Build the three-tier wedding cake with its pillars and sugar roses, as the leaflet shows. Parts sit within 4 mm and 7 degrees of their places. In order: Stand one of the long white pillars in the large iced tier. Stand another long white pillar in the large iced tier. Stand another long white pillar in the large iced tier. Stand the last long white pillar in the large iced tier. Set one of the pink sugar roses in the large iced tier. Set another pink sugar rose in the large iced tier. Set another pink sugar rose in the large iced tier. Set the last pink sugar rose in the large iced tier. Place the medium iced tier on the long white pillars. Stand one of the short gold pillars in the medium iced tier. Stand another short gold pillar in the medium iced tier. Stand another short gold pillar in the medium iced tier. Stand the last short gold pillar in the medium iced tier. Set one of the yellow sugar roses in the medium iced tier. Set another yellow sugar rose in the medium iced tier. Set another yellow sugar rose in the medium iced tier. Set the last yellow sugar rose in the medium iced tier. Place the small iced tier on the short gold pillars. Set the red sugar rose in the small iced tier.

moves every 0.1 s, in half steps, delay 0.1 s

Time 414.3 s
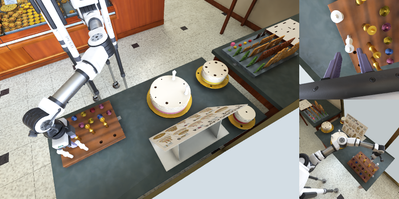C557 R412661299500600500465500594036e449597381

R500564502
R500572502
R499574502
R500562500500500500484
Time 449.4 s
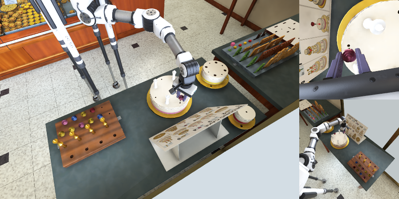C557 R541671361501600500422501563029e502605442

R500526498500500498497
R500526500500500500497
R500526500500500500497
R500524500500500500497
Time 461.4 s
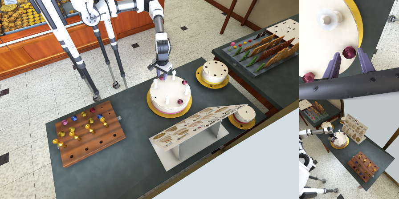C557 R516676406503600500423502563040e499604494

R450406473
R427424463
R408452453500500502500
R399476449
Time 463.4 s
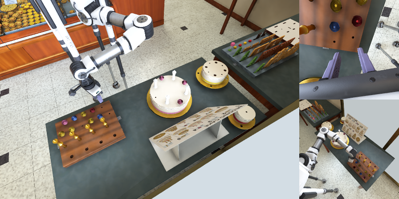C557 R421672362501600500423501563040e491601416

R395528450
R395528450
R397530450e417534426
R397530450e413530431
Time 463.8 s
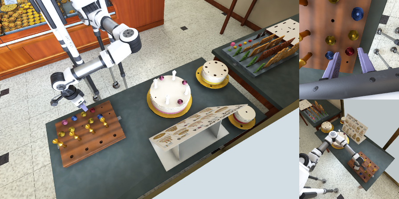C557 R400678352501600500423500563040e476606397

R397532452e408530439
R401534453e406526445
R418534461e422520460
R439532472e442518473
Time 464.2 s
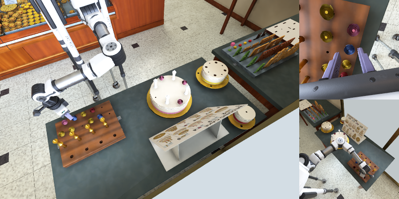C557 R379684342501600501423500563040e457612384

R469518485
hold
R500500498
hold
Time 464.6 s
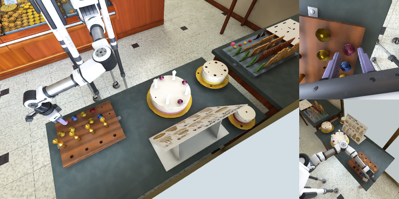C557 R371688338501600500423500563040e448614381

hold
R502518500500500500497
R502534501500500500497
R502538501
R502528500500500500497
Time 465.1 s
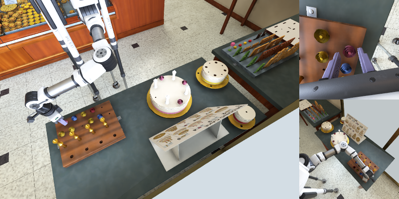C557 R371692338500600500423500563039e448616381

R500516500498500500497
hold
R500500500500500500497
R500500500
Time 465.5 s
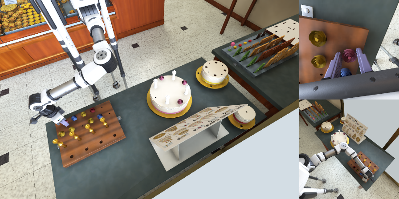C557 R371695338500600500422500563034e448618381

R500500500500500500497
hold
R500500500500500500497
hold
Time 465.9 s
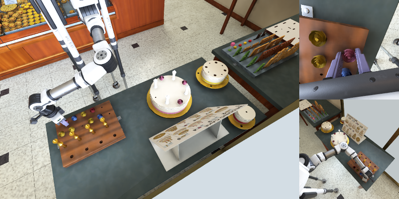C557 R371695338500600500423500563029e448618381

R500500500500500500497
R500496500500500500497
R500472500500500500497
R502444500500500500497
R513414503500500502497
R533400506500500500497
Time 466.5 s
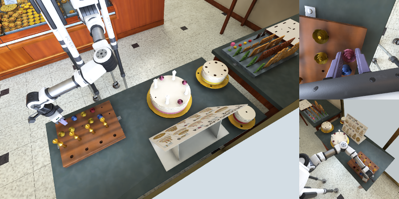C557 R371690338500600500423500563029e448615381

R559404514500500500497
R582422521500500500497
R599444525502500501497
R608460526502500500497
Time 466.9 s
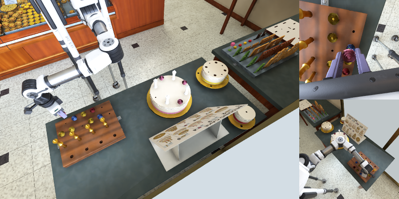C557 R382672341500600499423501563029e460605386

R612472527502500500497e587488567
R615482529500500500497
R616490528500500500497
R617494530502500500497
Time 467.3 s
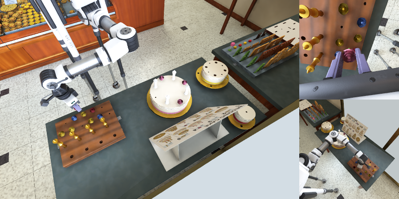C557 R404665346500600500423500563029e477601399

R617494530502500500497
R617496530
R616496528
R616496528500500500497e544500586
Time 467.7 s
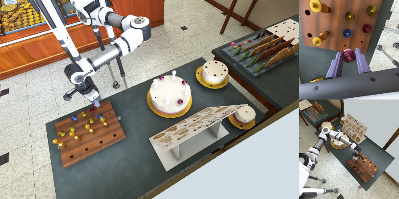C557 R428664352500600500423500563029e491600416

R617496530500500500497e538502585
R617496530502500500497e534504584
R617494530502500500497
R615496531500500500497
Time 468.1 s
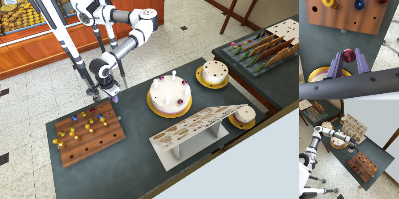C557 R452663358500600500423500563029e499600434

R615498531500500500497
R616500528500500500497
R616502528502500500497
R615506531500500500497
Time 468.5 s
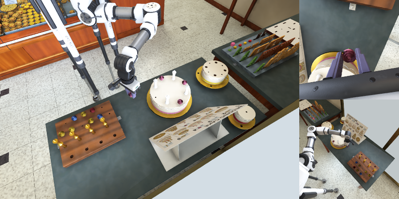C557 R475663363500600500423500564029e503600449

R613514531500500500497
R608522528500500500497
R583532520500500500497
R555536513500500500497
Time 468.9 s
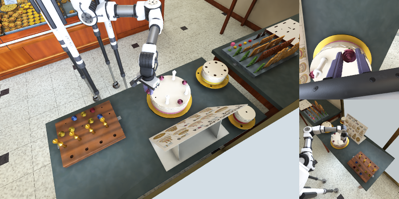C557 R498665369499600500423500564029e504601459

R525528508502500500497
R509510504500500498497
R500500500500500498497
R500498498500500500497
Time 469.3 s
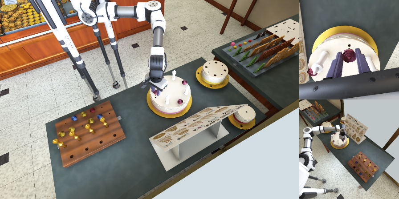C557 R506670371499600500423500564029e504604461

R500500498500500500497
R498508500500500498497
R496518501500500494497
R496526501500500494497
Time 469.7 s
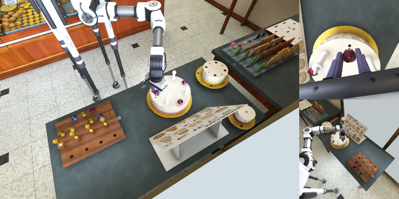C557 R506671371500600500423500564029e505604461

R498528499499500496497
R500528500500500498497
R500528500500500500497
R500526500
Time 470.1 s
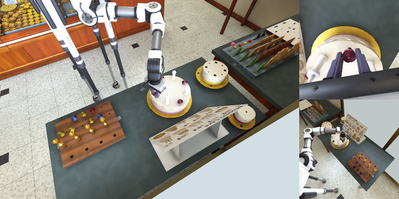C557 R505676371503600500423503564029e504605460

R500522500
R500514500500500500511
R500508500
hold
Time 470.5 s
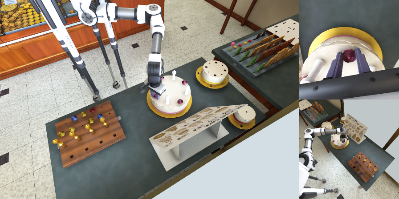C557 R505681371503600500423502564029e504608460

hold
hold
hold
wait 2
R500472502504498499500e500488494
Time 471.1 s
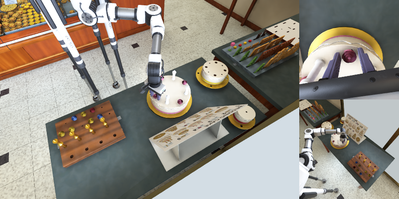C557 R505681371503600500423502564040e504608460

R500442506510496498500e500474494
R494414524517492496500e499446490
R489404546523490494500e498432500
R489408571525490492500
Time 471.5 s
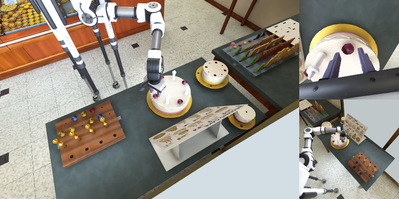C557 R505671373504600506421500561040e504603459

R490422589520490489540
R497440604511494487540
R503454611505496486540
R514470614498498484540
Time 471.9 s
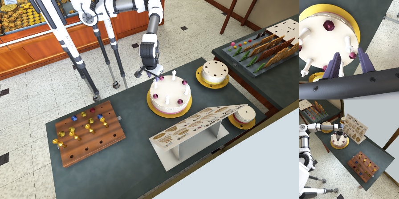C557 R503655389511597519417499556040e503590468

R524484613494502483540
R537496612489504480537
R546504608484506479500e447508643
R556512601478508479500
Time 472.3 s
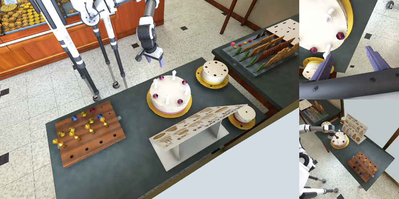C557 R508651412523596515418511557083e497584493

R563520593476510477500
R569526584473512476500
R568530574473512476500
R570530565471512476500
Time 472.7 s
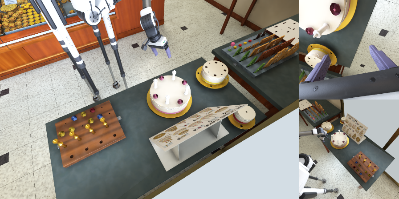C557 R520655431539592497426533558091e483590521

R570530557471512476500
R570532550471514476500
R568532543471514476500
R569532538471514476500
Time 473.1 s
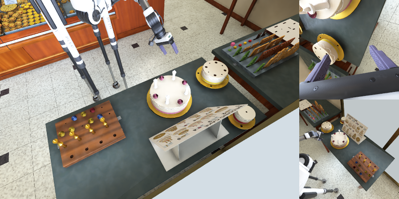C557 R534660443552582475438556555091e465603538

R568532532469514477500
R568534526469514477500
R566534523470514479500
R565532519470514479500
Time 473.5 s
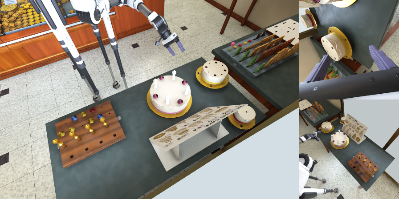C557 R548666449561565454454576546091e454617544

R564532515470514479500e525476492
R561528512474510478500e568406475
R557520514478508479500e594376454
R558514516478506479500e591414442
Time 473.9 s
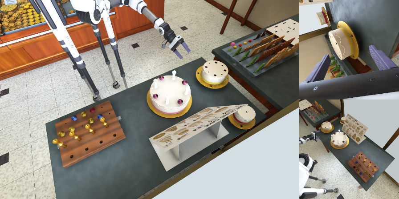C557 R561673452564545437470590533091e459612542

R558522508474512480500e571492447
R565526502472512478500
R563534495469512477500
R559534489471510476500e537612449
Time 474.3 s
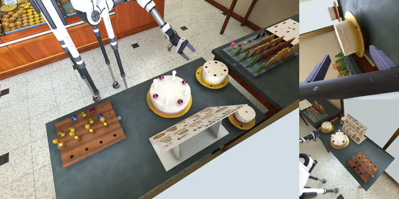C557 R573677455564524427485597518091e475605531

R546532486477510481500
R532524486482506486500
R516512490
hold
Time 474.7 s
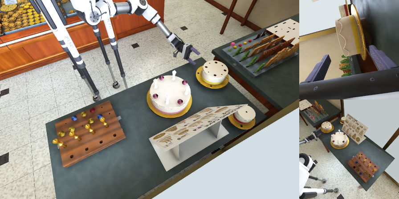C557 R583684453560502420499600502091e482624520

hold
R500498502500500500500
hold
R500500500
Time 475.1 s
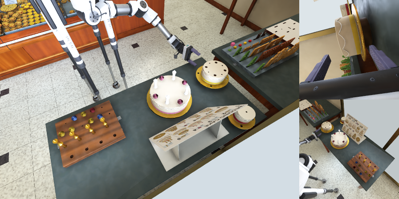C557 R583684452560500420500600500091e482626519

hold
R507504488
R521508468
R531508453
R536506448
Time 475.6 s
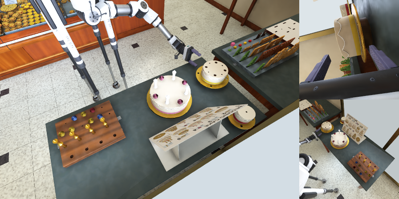C557 R585685450560500420500600500091e484627517

R535502452
R534500454
R528500464
R522500472
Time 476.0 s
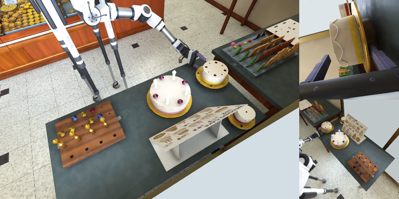C557 R592685440560500420500600500091e489630507

R513500484
hold
hold
R500500500500500500460
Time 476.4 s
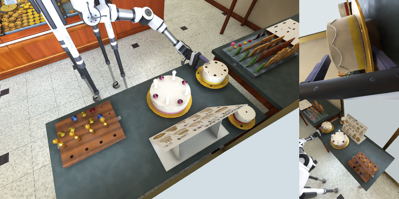C557 R595685436560500420500600500091e491631503

R500500500500500500460
R500500500500500500460
hold
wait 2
R500500500500500500460
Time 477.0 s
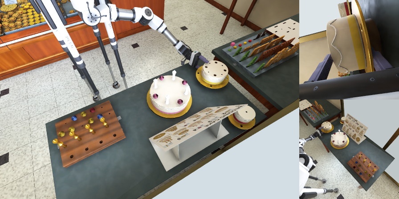C557 R595686436560500420500600500075e491631503

R500498500500500500490
R500498500500500500490
R500484500500500500490
R500464500500500498500
R496432499497500497500
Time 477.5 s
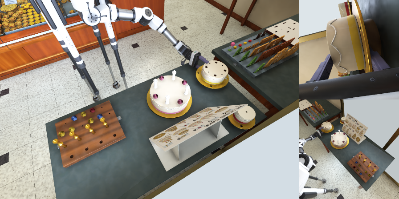C557 R595685436560500420499600500074e491631503

R489402497
R472388488490500492500
R458388480
R439400470
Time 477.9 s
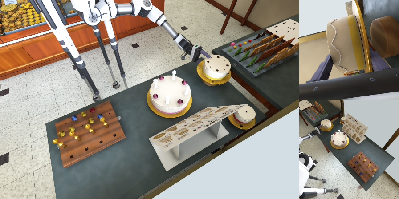C557 R593670435561501421499600501074e489619512

R425412465495502495500
R410430461
R405440458
R399454453
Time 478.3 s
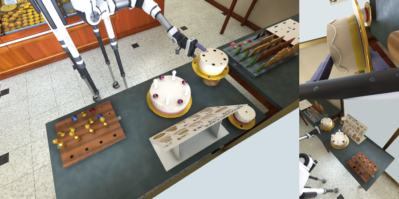C557 R578653428561501421499600501074e480612525

R397462452493502496500
R404470456e428614524
R420470462492502494500e468532514
R432476468e502460510
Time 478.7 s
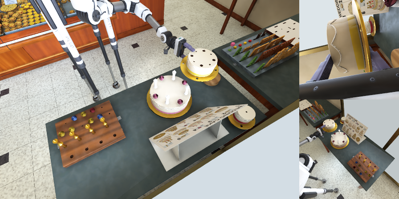C557 R559647420560501420499600501074e466628534

R430480466e518428508
R413482458497502497500e515446500
R399480451e514452499
R392480449e516470490
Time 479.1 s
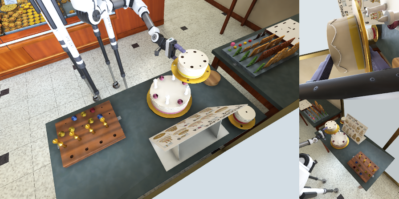C557 R544644414561500421500600500074e468615536

R395488450e515494488
R401496453e515514488
R418506461e514530488
R442516473e508542490
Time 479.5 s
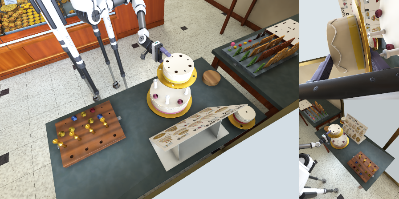C557 R523643405561501421500600501074e472608533

R467520484e502546493
hold
R497498497
hold
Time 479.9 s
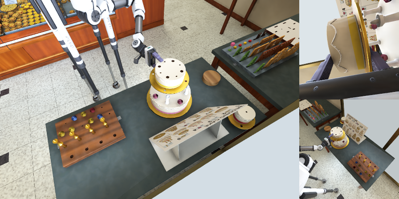C557 R515647401561501421499600500074e474613531

R498494500494500493500
hold
R500494500493500496500
hold
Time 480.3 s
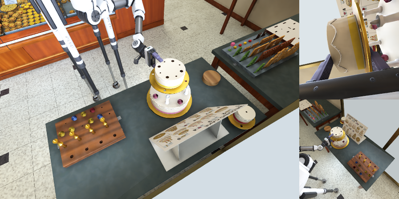C557 R515647401561499420501600500074e474614531

hold
hold
R498494500495500495500
R501494498
R509498487495496495500
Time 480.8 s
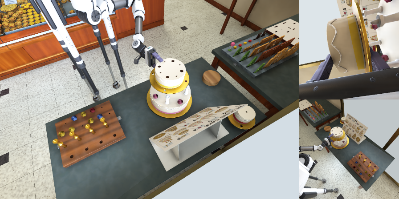C557 R515647401561499420500600499074e473615531

R515504478
R513512476493496496500
R510516483
R504518491
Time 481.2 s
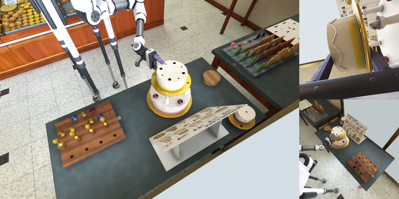C557 R517649398562498422501600498074e477618528

R501516498
R498516500
R498512500
R498508500
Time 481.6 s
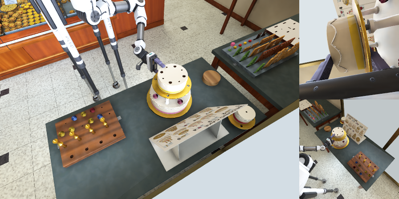C557 R518654397563498422501600498074e477622526

R500506500500500502517
hold
hold
hold
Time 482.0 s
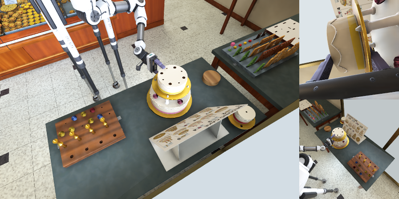C557 R518655396563499422500600499081e478622526

hold
hold
hold
hold
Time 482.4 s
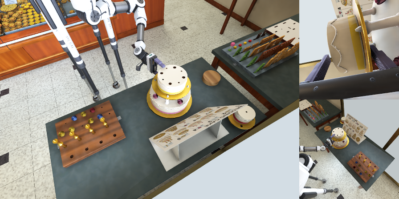C557 R518655397563498422500600498091e477623526

R481500521
R462500545
R448498563502504500500
R446496563504510499500
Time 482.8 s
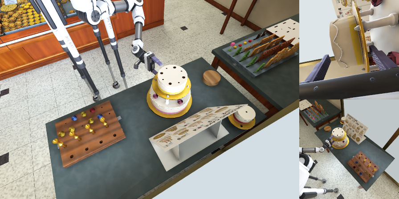C557 R513655402563498422500600498091e474622529

R451492543508522500500e441452552
R458490521511532501500e459444535
R461490502513538501500
R459494492515538500500
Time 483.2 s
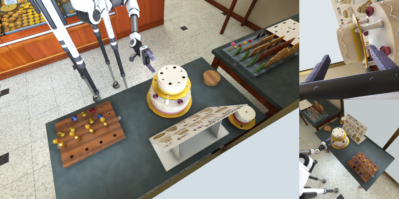C557 R503654410549503413500600503091e463613540

R457498484514536499500
R455500478514536499500
R456500472516536498500
R456500466516536500500
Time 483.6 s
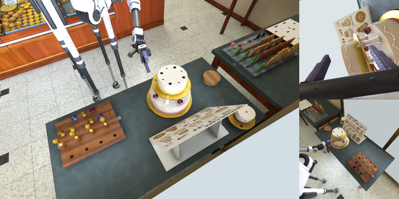C557 R494653406525512404503599513091e463603540

R455502460516536500500
R452502456518536498460
R448502451520534497460e558430426
R448500447522532497460e548450430
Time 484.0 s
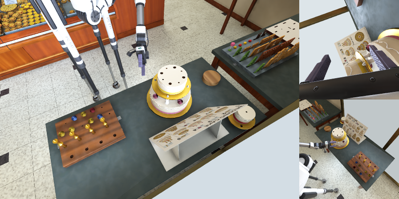C557 R484654398501524403509597524089e476586528

R446500439524530496460e548456422
R442502434526528496469e548454414
R438502427530524495500e547468410
R437500423533520494500
